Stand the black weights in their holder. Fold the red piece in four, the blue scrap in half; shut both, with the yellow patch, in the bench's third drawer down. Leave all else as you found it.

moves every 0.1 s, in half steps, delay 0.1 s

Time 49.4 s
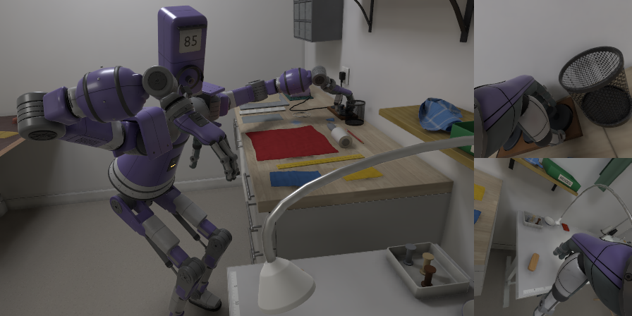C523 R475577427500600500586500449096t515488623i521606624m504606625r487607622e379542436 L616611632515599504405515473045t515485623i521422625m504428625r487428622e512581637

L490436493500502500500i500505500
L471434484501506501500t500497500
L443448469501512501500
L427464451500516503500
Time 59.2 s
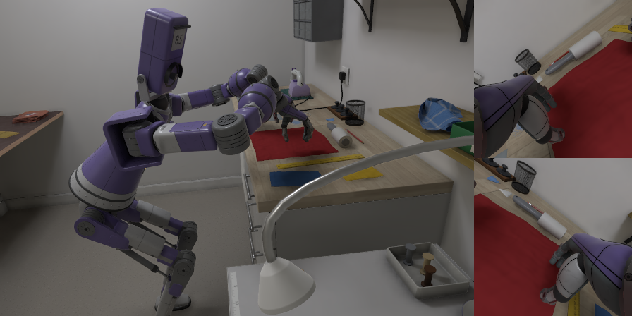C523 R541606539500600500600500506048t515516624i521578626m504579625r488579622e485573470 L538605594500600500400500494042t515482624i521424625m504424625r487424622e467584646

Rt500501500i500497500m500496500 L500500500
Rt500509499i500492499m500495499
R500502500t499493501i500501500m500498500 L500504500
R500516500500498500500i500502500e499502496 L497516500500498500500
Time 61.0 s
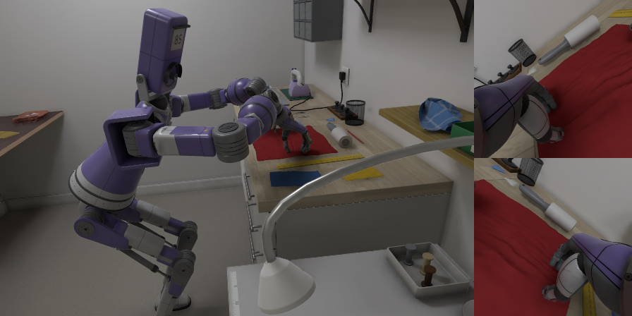C523 R541617539500600500600500509037t515520624i521573625m504573625r488572622e485578468 L536617594500600500400500492036t515479624i521428625m504428625r487429622e464590648

Ri500496500m500496500r500495500 Lt500496500m500505500r500506500
Rt500504500i500496500m500496500r500495500 Lt500495500i500505500m500505500r500506500
Rt500504500i500496500m500496500r500495500 Li500504500m500505500r500506500
Ri500496500m500496500r500495500 Lt501494500i500504500m500505500r500506500
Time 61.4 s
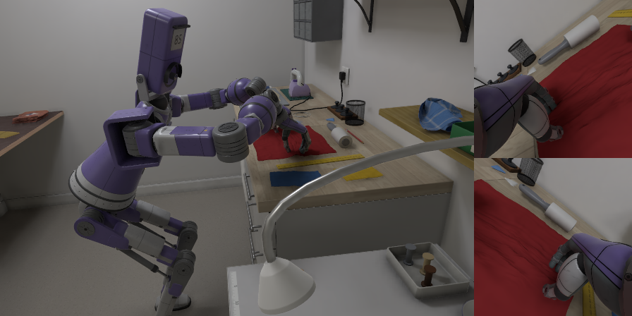C523 R541617539500600500600500509030t515523624i521569625m504568625r488566622e485578468 L536617594500600500400500492029t514477624i521433625m504434625r487436622e464590648

Rt500504500i500496500m500496500r500495500 Lt501494500i500504500m500505500r500506499
Rt500504500i500496500m500496500r500495500 Lt501494500i500504500m500505500r500506499
Rt501505500i500496500m500496500r500495500 Lt500493500i500505500m500505500r500506500
Rt501505500i500496500m500496500r500495500 Lt500493499i500505500m500505500r500505500
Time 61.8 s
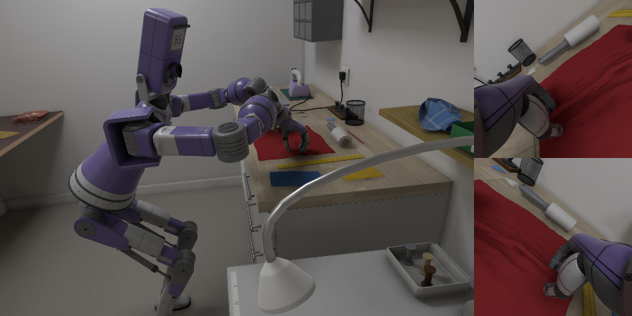C523 R541617539500600500600500509023t514525624i521564625m504563625r488560622e485578468 L536617594500600500400500492020t515474625i521438625m504440625r487443621e464590648

Rt501505500i500496500m500496500r500494500 Lt500492499i500505500m500505500r500505500
Rt500505500i500496500m500496500r500494500 Lt501492499i500505500m500505500r500506500
Rt500505500i500495500m500496500r500494500 Li500505500m500505500
Rt500506500i500495500m500496500r500494500 L501510501t501495500i500505500m500505500
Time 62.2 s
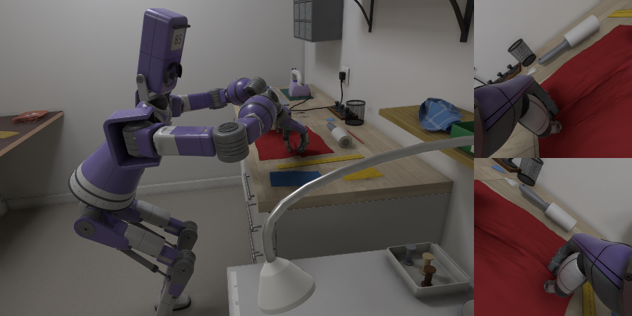C523 R541617539500600500600500509014t515529624i521559625m504558625r488553622e485578468 L536617594500600500400500492007t514468624i521444625m504446625r487450622e464590648

Rt500506500i500495500m500496500 Lt500495500i500505500m500505500
Rt500506500i500495500m500496500 Lt500495500i500505499m500505500
Rt500506500i500495500m500496500 Lt500497500i500506499
Rt500507499i500494499m500495500 Lt501485496i499509497m500505498
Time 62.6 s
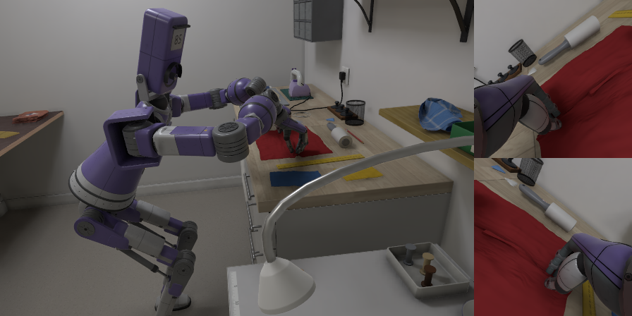C523 R541617539500600500600500509004t515534625i521554626m504553625r488547622e485578468 L536617594501600500400501492001t515465625i521447626m504451626r487453622e464590648

Rt500508500i500494499m500495500 Lt503472489i498516493m501508495
Rt501504499i500496499m500497500 Lt504463481i498522489m501511493
Rt502517494i499490496m500496497 Lt504464482
Rt504531487i498483493m501491495 Li502522490m500512494
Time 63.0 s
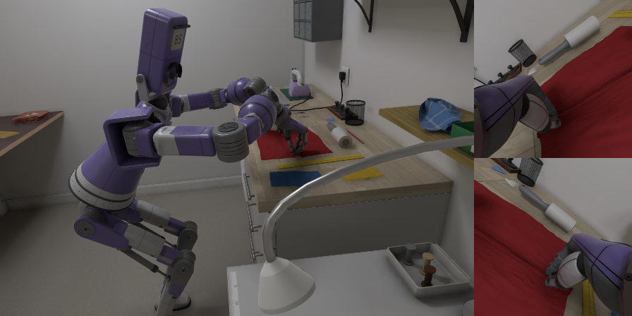C523 R541617539500600500600500509000t514536626i521551626m504551626r488547622e485578468 L536617594501600500400501492000t516462625i517449626m505451626r487453622e464590648

Rt505539481i497478489m501488494
hold
hold
hold
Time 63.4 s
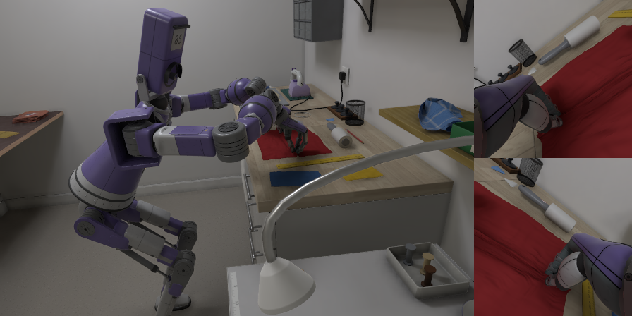C523 R541617539501600500600499509000t514538625i521551626m504550626r488547622e485578468 L536617594501600500400501492000t518463625i521448626m505452626r487453622e464590648

hold
hold
R504496499500500500500 L503496500500500500500
R507476499500500497500 L507476502
R514450500499500496500 L514450503502500496500
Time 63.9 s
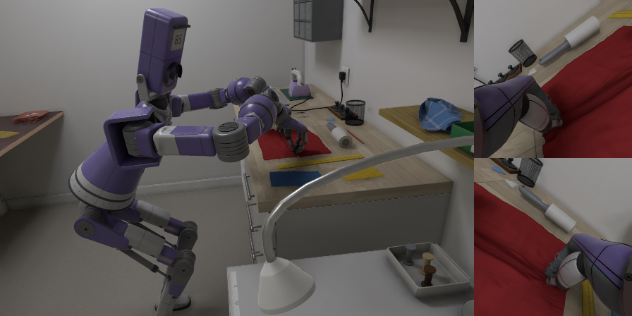C523 R542616539501600500600499509000t513540625i522550626m504550626r488547622e485578468 L537616594501600500400501492000t519462625i521448626m505456624r487453622e464589648

R518428502500500494500 L518428502502500493500m500506496
R527422502502500493500e501462513 L527422502500500492500
R535428502500500492500e501460518 L535428502500500494500e519462479
R545434504499500493500 L545434504500500494500e521462475
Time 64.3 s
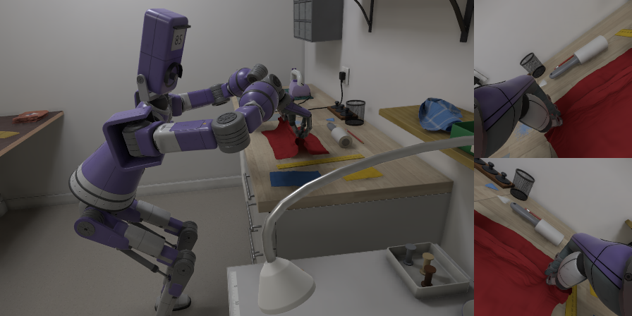C523 R547601539505600501599495509000t513540625i522550626m504550626r488547622e485572470 L542601595505600500400505492000t519462625i521448626m505458623r487453622e467584645

R554442504502500493500 L554442504500500492500e522468471
R562450505502500493500 L563450506500500492500e524470467
R568456505500500492500 L569458506502500493500e527474458
R572462506500500492500 L572462506502498493500e528476451
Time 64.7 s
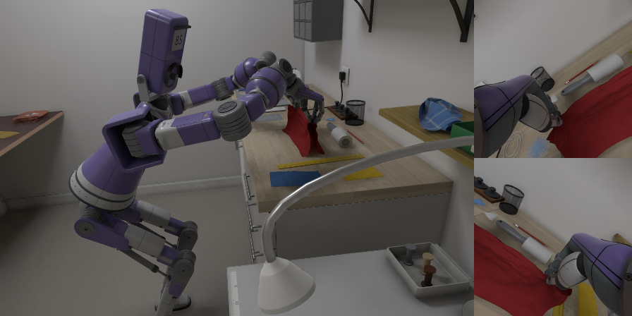C523 R559589540510599501599490509000t513540625i522550626m504550626r488547622e487565478 L555589596510600500401510492000t519462625i521448626m505459623r487453622e472576639

R569468506500500492500 L566466506502500490500e523476457
R542480504500500492500 L541478505502500490500
R507490502502500490500 L510490502500500489500
R470506498502500490500 L470506498500500489500
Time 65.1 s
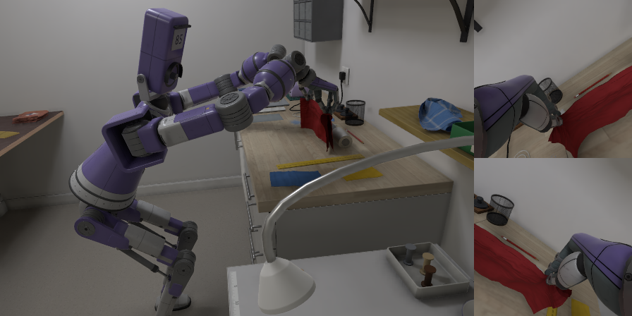C523 R571583542515599501598485509000t513540625i522550626m504550626r488547622e488562488 L566583597515599501401515492000t519462625i521448626m505459623r487453622e477571630

R442518494502500490500 L441518495502500490500
R429524492500500492500 L429526495502500493500
R427526492500500492500 L428526494500500494500
R429528492500500494500e483512447 L428528494500500494500
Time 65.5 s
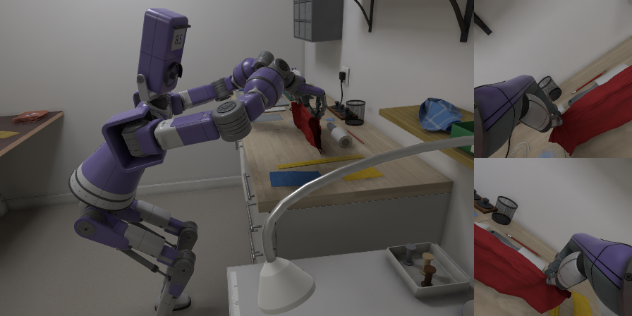C523 R559586540523597502597477509000t513540625i522550626m504550626r488547622e486565476 L554586596523597502403523492000t519462625i521448626m505459623r487453622e472577639

R432532492500500494500e487508454 L431532494500500494500e465518541
R434534494500500494500 L432536495500500494500e463518540
R437538494500500497500 L435538495500500494500e466520534
R439544494500500497500 L438546495500500497500e466524532
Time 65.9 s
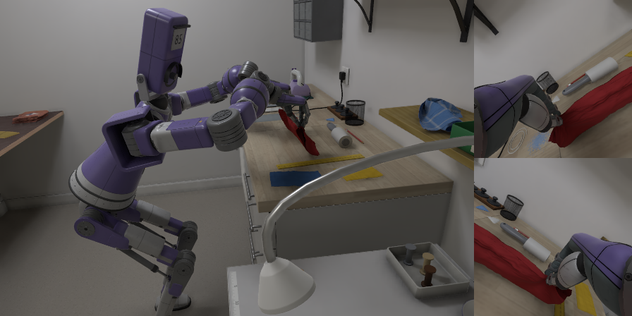C523 R544593539528596503596472509000t513540625i522550625m504550626r488547622e483568466 L540593594528596502404528492000t519462625i521448626m505459623r487453622e464582649

R444548493502500496500 L442550497500500497500e468524527
R451552494502500496500 L449552496502500496500e471526522
R455558496499500496500 L455556496502500496500e472524520
R462552497 L459554497500500497500
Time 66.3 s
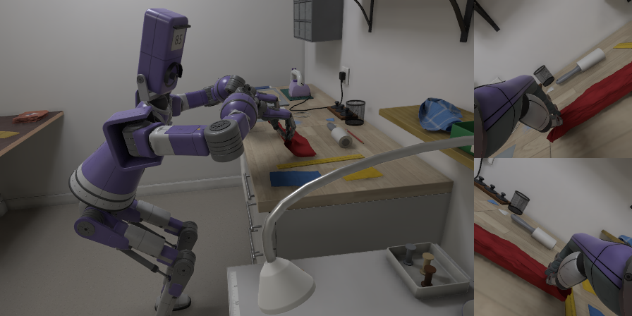C523 R532604538532595503594468508000t513540625i522550625m504550626r488547622e480573460 L528604593532595503406532493000t519461625i521448626m505459622r487453622e457587655

R466550496500500497500 L465550498500500497500
R472540496 L473540498
R479532498 L479532498
R489518500 L489518500500500500500
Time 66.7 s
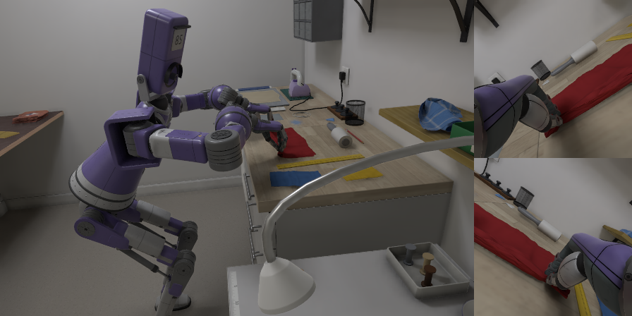C523 R525614537534594503594466508000t513540625i522550625m504550626r488547622e480579458 L521613593534594503406534492000t519461625i521448626m505459622r487453622e452592658

L496506501
hold
L500500500
Ri497479490m501489494 Lm500503498
R499496499t504522490i498490495m500498497r499507501 L499498501t499478490i498512495m499494501r500493501
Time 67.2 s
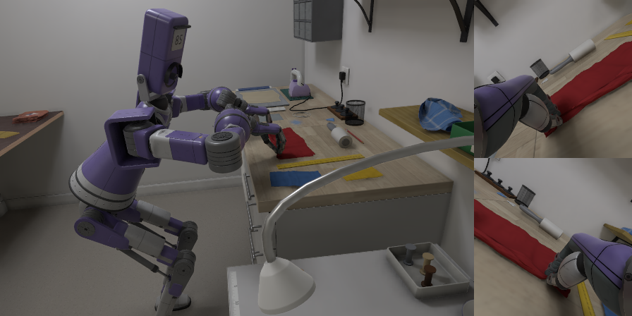C523 R524615537534594503594466508000t513540625i522550625m504550626r488547622e480581458 L520615593534594503406534492000t519461625i521448626m505459622r487453622e451593659

R496494498t502497498i500513501m499513499r499518501 L496494501t497503498i500491500m499479503r499482501
R490490498t502479500i500524501m499525500r500527500 L489488500500500503500t496520500i500477499m499469504r500474500
R484488498498500504500t502474500i500526499m500522499r500521500e500484503 L482486498500500506500t497526500i501477499m500469502r500481500
R476486498500500508500m500517500r501510499e499480501 L476486498500500508500t498522501i500481499r501490499
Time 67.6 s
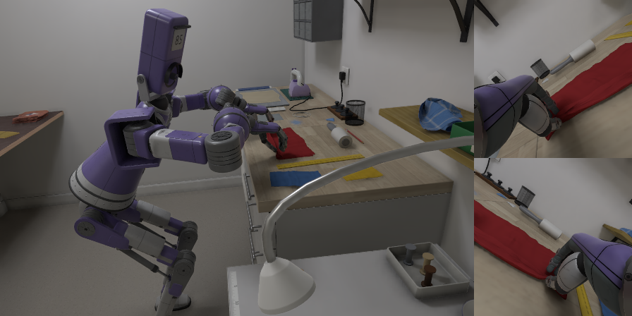C523 R523613537533594503594467508020t515531624i521565627m504567626r487568623e479580457 L518613593533595503406533492019t516470624i521435626m503435626r487433622e451592659

R472484499500500511500t500491500i500508499m500507500r501507499 L473484498500500511500t500509500i500493499r501493499
R472474496498500516500i500502500 L472470496498500516500i500498500m500498500
R475460496498500518500 L475456496498500518500
R485442492497500520500i500499500r500501500 L487442495499504520500
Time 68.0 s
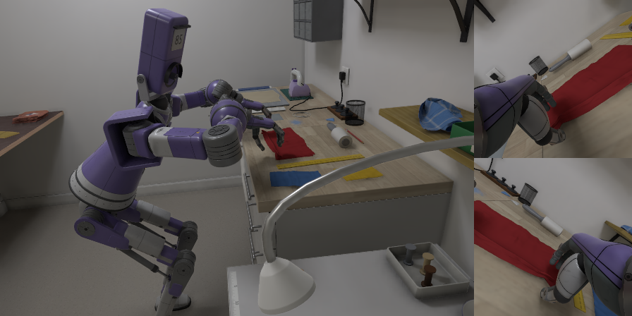C523 R517609537524597502597476509047t515516624i521578625m504578625r488578622e479576457 L512608592524597502403524492047t515484624i521422625m504422625r488423621e452589659

R496430481498500521500 L500436492501512521500
R511440456498500516500e477468472 L509454486501524516500e516470488
R522456427500502508500e461484449 L515476481501532510500e509484492
R528470410e451500436 L518490478501534504500e506496495
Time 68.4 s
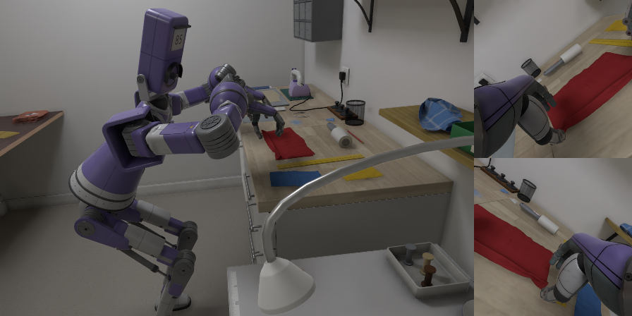C523 R517596530512599501599488509046t515516624i521577625m504578625r488578622e477568455 L512597590511599500401511505047t515484624i521422626m504423625r488423621e456582656

R531480405e448508439 L519498477500536503500
R533482403 L520502478501536501500
R531482405500502500500 L520502478501536501500
R530482406 L520502478501536501500
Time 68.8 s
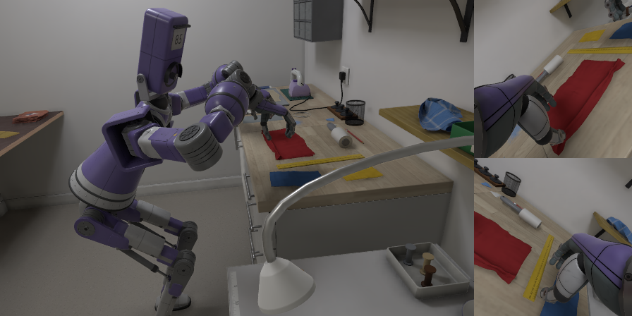C523 R523591509511599501599489508046t515516624i521577625m504578625r488578622e466569442 L516597585508600499405508531047t515484624i521422626m504423625r488423621e458582655

R528484416 L520502478501536501500
R522488436 L520502478501536501500
R514492457 L520502478501536501500
R506496480 L520502478501536501500
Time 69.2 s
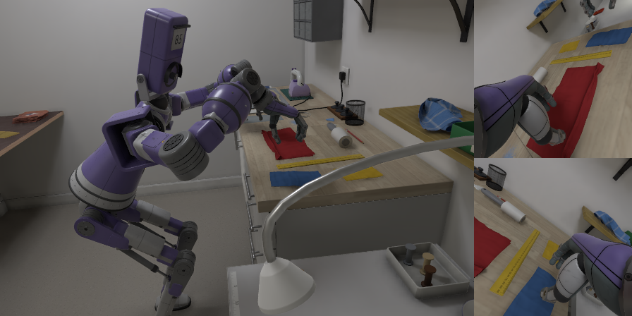C523 R528588492511599501599489507046t515516624i521577625m504578625r488578622e457572435 L520597580506600498417506556047t515484624i521422626m504423625r488423621e461584652

R502500496 L519502479501536501500
L520502478501536501500
L520502478501536501500
L519502477503536503500
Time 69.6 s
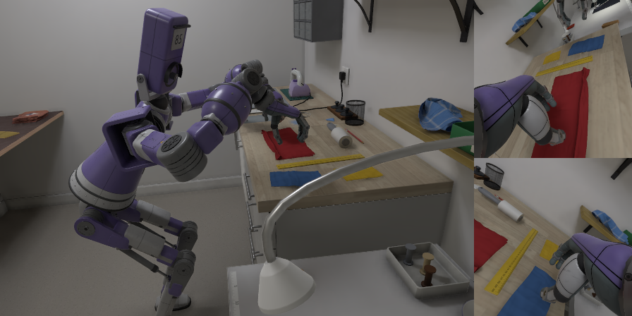C523 R529587491511599501599489507046t515516624i521577625m504578625r488578622e456572434 L524597575504600498436504576047t515484624i521422626m504423625r488423621e466585647

L518502478503536503500
L520500478501536501500
L520500478501536501500
L519502477501536501500
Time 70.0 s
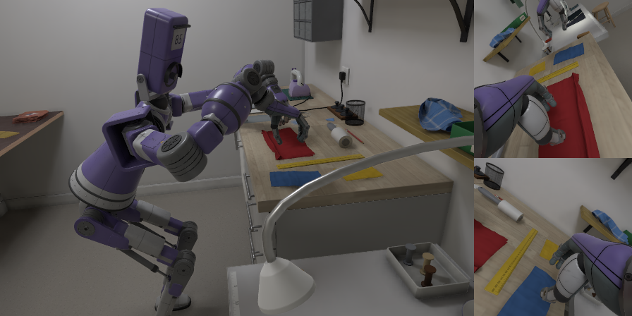C523 R529587491511599501599489507046t515516624i521577625m504578625r488578622e456572434 L528598570502600498459502591047t515484624i521422626m504423625r488423621e472585639

L519504477501536501500
L520514478501536501500
L518526481503532500500e521496461
Re500494500 L512534489503520500500e511504479
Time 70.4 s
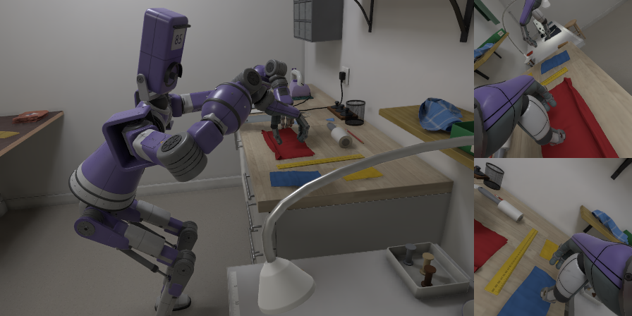C523 R529587491511599501599489507046t515516624i521577625m504578625r488578622e456572434 L532600565500600499485501599047t515484624i521422626m504423625r488423621e478584629

L506534495500510500500e502514493
R500498500 L501522499
hold
hold
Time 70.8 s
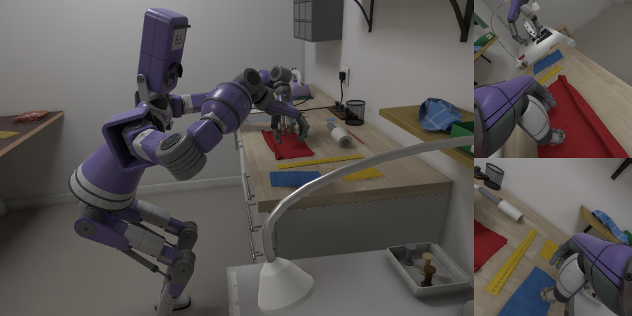C523 R529587491511599501599489507046t515516624i521577625m504578625r488578622e456571434 L534605564500600500492500600047t515484624i521422626m504423625r488423621e479586626

hold
L503516500500498500500
L506532500500496500500
L506544500
L506548500500496500500
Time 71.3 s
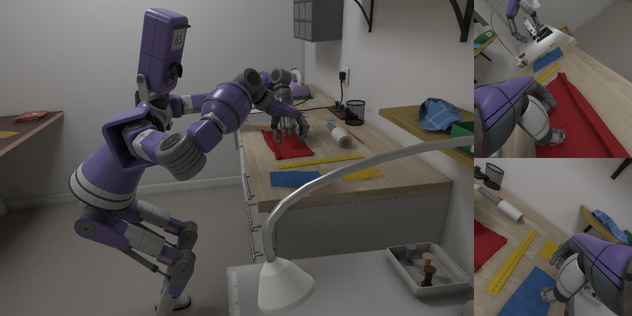C523 R529587491511599501599489507046t515516624i521577625m504578625r488578622e456571434 L534609564500600500490500600047t515484624i521422626m504423625r488423621e479588626

L503542500
L501530501
L500516500
hold
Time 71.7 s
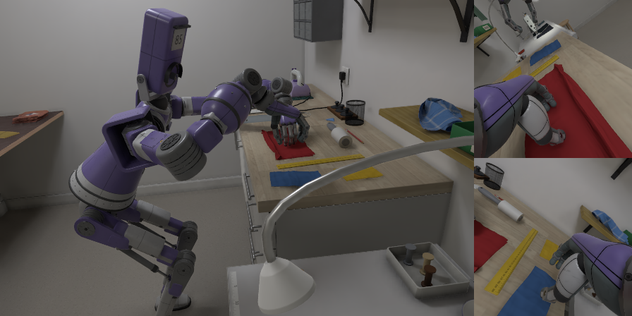C523 R529587491511599501599489507046t515516624i521577625m504578625r488578622e456571434 L535617564500600499489501599047t515484624i521422625m504423625r488423621e478592627

L500510503t500499500i500501500
Lm501500500
Lt500496500i500503500m501502500r500502500
Lt500495500i500505500m500505500r500505500
hold
Lt500495500i500505500m500505500r500505500
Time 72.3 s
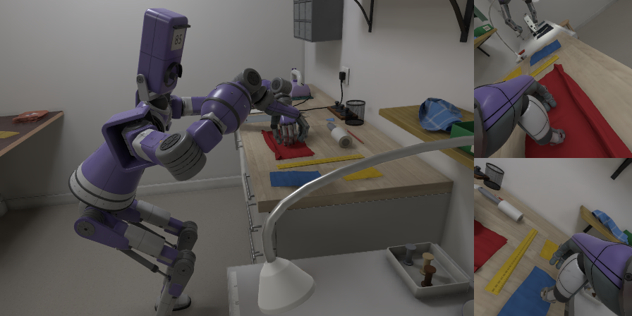C523 R529587491511599501599489507046t515516624i521577625m504578625r488578622e456571434 L535617564500600499489501599044t515483624i521424625m504424625r488424621e478592627

Li500505500m500505500r500505500
Lt500496500i500505500m500505500r500505500
Lt500496500i500505500m500505500r500505500
Lt500496500i500505500m500505500r500505500
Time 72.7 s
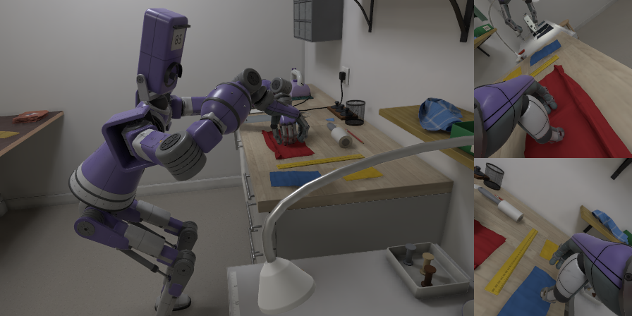C523 R529587491511599501599489507046t515516624i521577625m504578625r488578622e456571434 L535617564500600499489501599035t515480624i521429625m504431625r488431621e478592627

Lt500495500i500505500m500505500r500504500
Li500505500m500505500r500505500
Lt501495500i500505500m500505500r500505500
Lt501495500i500505500m500505500r500505500
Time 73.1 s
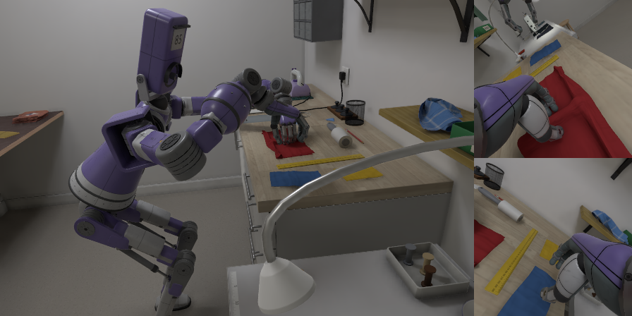C523 R529587491511599501599489507046t515516624i521577625m504578625r488578622e456571434 L535617564500600499489501599026t514477624i521435625m504436625r488436621e478592627

Lt501495500i500505500m500505500r500505500
Lt500494500i500505500m500505500r500505500
Lt500494500i500505500m500505500r500505500
Lt500494500i500505500m500505500r500505500
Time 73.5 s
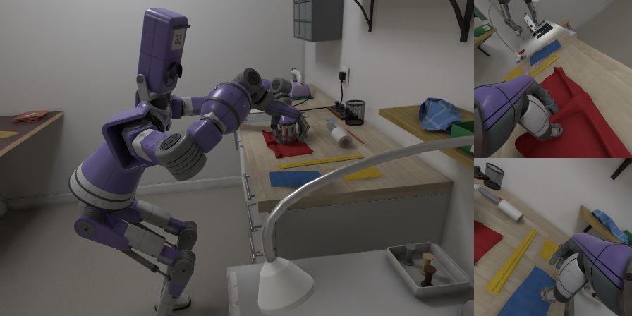C523 R529587491511599501599489507046t515516624i521577625m504578625r488578622e456571434 L535617564500600500489500599017t515473625i521441625m504442625r488443622e478592627

Lt501493500i500505500m500505500r500505500
Lt501493500i500506500m500505500r500505500
Lt501492500i500506500m500505500r500505500
Lt501492500i500506499m500506500r500504500
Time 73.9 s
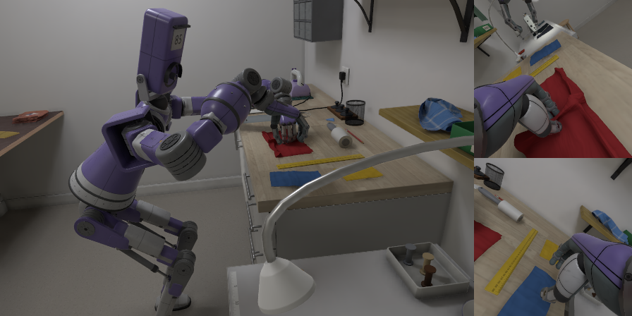C523 R529587491511599501599489507046t515516624i521577625m504578625r488578622e456571434 L535617564500600500489500599006t514468625i521446626m504448626r488449622e478592627

Lt501491498i500505498m500503499
Lt503477492i499512495m501508496
Lt504464484i498518491m501512494
Lt505461481i497520490m501513493
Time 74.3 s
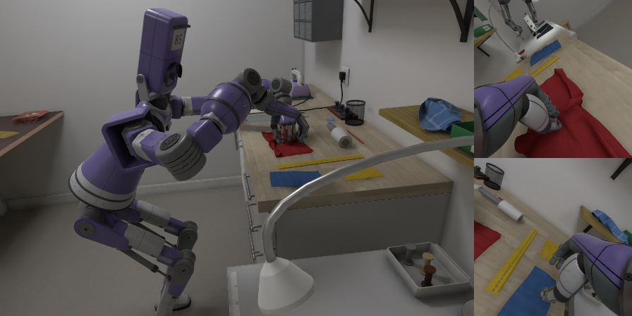C523 R529587491511599501599489507046t515516624i521577625m504578625r488578622e456571434 L535617564500600500489500599000t515466626i521452625m504450626r488453622e478592627

L500512500
hold
hold
hold
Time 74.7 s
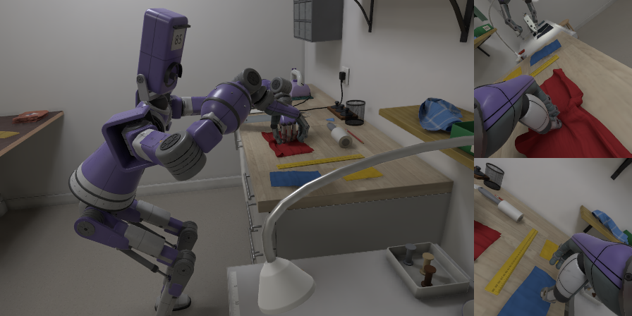C523 R529587491511599501599489507046t515516624i521577625m504578625r488578622e456571434 L535617564501600500489500599000t516465625i522451625m507451626r488453622e478592627

Rt500502500m500499500r500497500 L497496503
Rt500510499i500495500m500497500 L496476507
Rt500502500i500498500 L494446514
Rt500508499i500495499m500497499 L488426519e498458513
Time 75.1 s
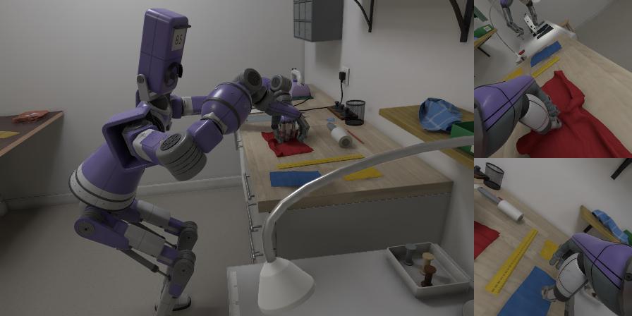C523 R529588491511599501599489507039t515521624i521575625m504576625r488576622e456571434 L534613565500600500489500599000t516465625i522451625m507451626r488453622e478591627

Rt500497500i499500500m500499500 L484420526
L478426532
Ri500501501 L475432540500498500500
L470438550
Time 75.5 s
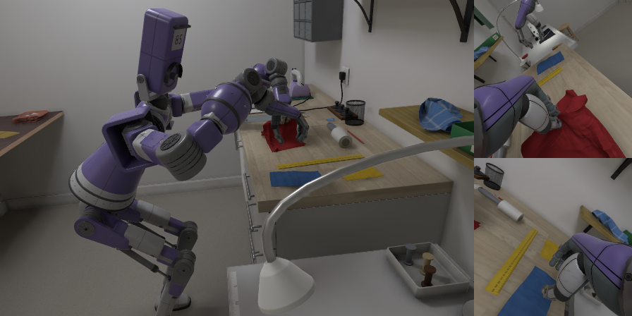C523 R529587491511599501599489507039t515520624i520574625m504574625r488575622e456571434 L530597572500600500489500599000t516465625i522451625m507451626r488453622e477583631

L466448557
L463456560
L458462564
L458468567501498501500
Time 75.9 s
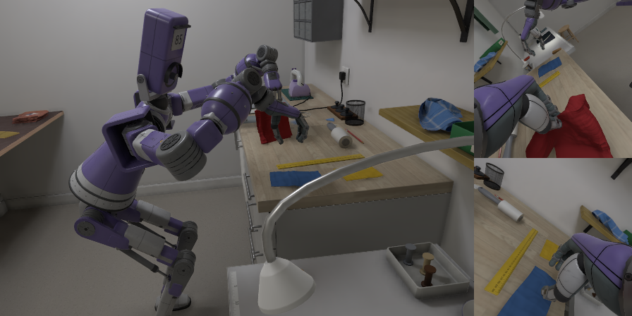C523 R529587491511599501599489507040t515519624i521574626m504574625r488575622e456571434 L523585584501600500488500599000t516465625i522451625m507451626r488453622e472579639

L458468567e462488544
L461470558e466484537
L474484516507500502500
L490502471514500503500
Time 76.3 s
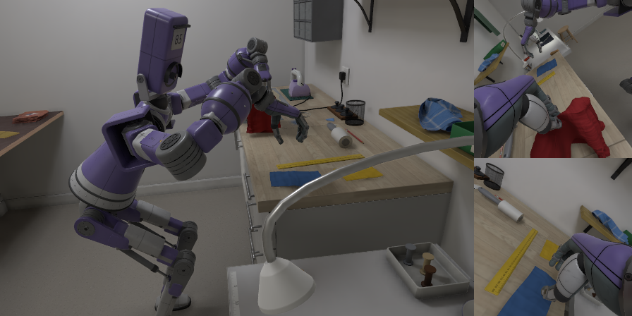C523 R529587491511599501599489507040t515519624i521574626m504574625r488575622e456571434 L514579597501600500487500599000t516465625i522451625m507451626r488453622e465576648

L502516438517500503500
L509522425517500503500
L511524424517500503500
L511526427516500502500
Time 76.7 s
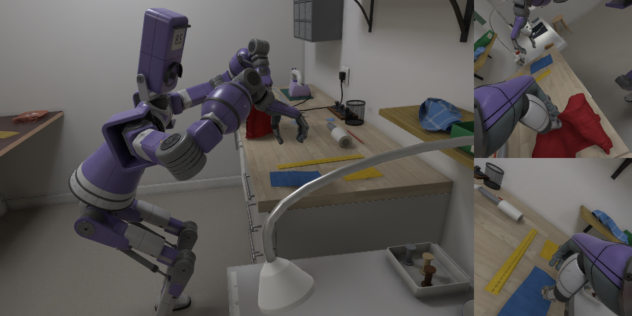C523 R529587491511599501599489507040t515519624i521574626m504574625r488575622e456571434 L514582584498599513487487598000t516465625i522451625m507451626r488453622e470574642

L511530427514500500500
L511534430514500500500
L509536434513500502500e524496453
R500502500500502500500 L508540432513500502500
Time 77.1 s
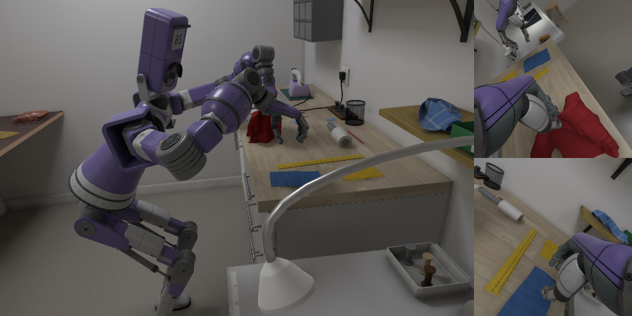C523 R529587491511599501599489507040t515519624i521574626m504574625r488575622e456571434 L517589569497597524487476596000t516465625i522451625m507450626r488453622e477574630

R504512496500504503500 L509544437511500500500
R509524495498506504500 L509550442510500502500
R513540490500512506500 L507558446510500502500
R516550488500516508500 L507558452510500499500
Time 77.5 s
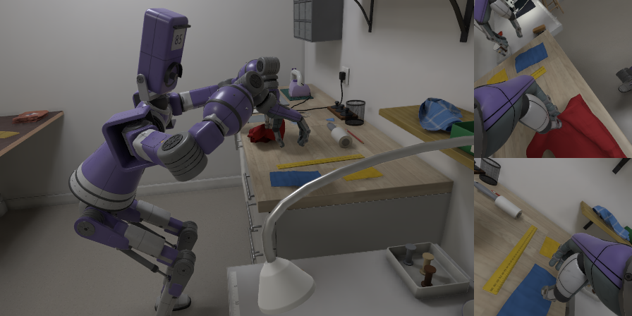C523 R530591490509600500600491503040t515519624i521574626m504574625r488575622e456572434 L518599556495594533488467594000t516465625i522451625m507450626r488453622e482575619

R517556486501516510500 L507556458508500500500
R519554488500516508500 L507550463508500500500
R514544489500512506500 L504544469506500500500
R510530490500508506500 L502532476503500500500
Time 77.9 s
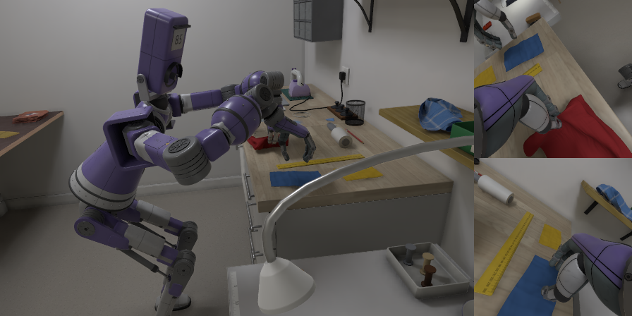C523 R533603487502600500600498491040t515519624i521574626m504574625r488575622e459575435 L520611547495592539488461591000t516465625i522451625m507450626r488453622e484579610

R504514496500504503500 L500516489503500500500
L500506497
hold
R500500500
R500504500
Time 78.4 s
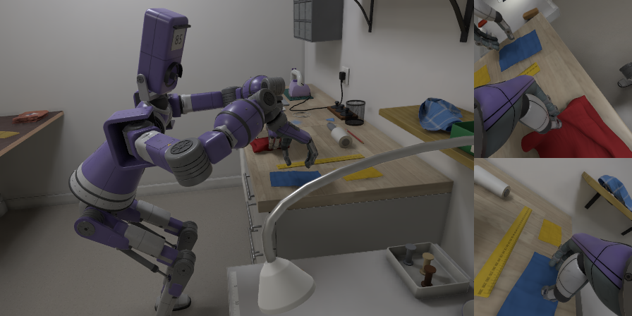C523 R534605486500600500599500489040t515519624i521574626m504574625r488575622e459576436 L520614545495591541488459590000t516465625i522451625m507450626r488453622e485581607

R500516500
R499530499
R500542497
R501548499e492508494
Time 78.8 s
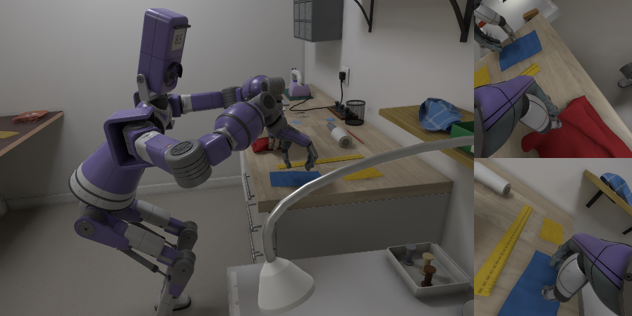C523 R534609486500600500599500489040t515519624i521574626m504574625r488575622e459578435 L520614545495591540488459590000t516465625i522451625m507450626r488453622e485581607

R500542500e493506496
R499532501e497510497
R500518500 Le501498501
Ri500501500
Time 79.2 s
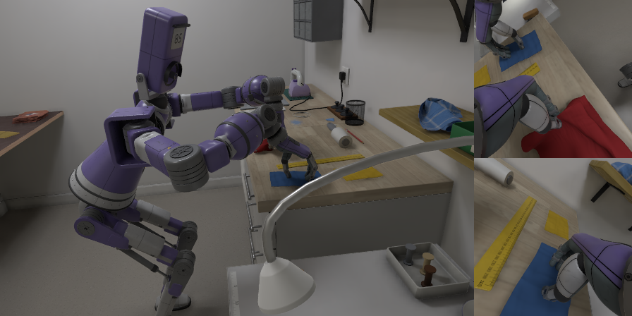C523 R534617486501600500599499489040t515519624i521573625m504574625r488575622e458580434 L520614545495591540488459590000t516465625i522451625m507450626r488453622e485580607

Ri500501500
Rt500501501
Rt500502501i500497500m500497500r500497500 Lt504463482i497520490m498512493
Rt500504500i500495500m500495500r500495500 L501500499t502474489i498510495m497504496r499493501
